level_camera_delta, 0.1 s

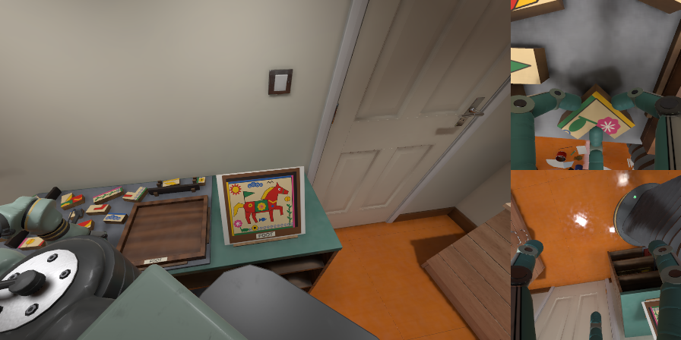R 454 317 -75, 0 100 0, -85 0 52, 142, tips 0 -82 147, 71 41 147, -71 41 147. L -553 628 268, 0 100 1, 71 0 71, 41, tips 0 30 133, 25 -14 132, -24 -14 132. Base. Camera 1416, 0 67 74, 100 0 0

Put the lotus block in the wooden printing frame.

R500500500 L500497500500500500485t500497499i495502498m506503497 B500500500
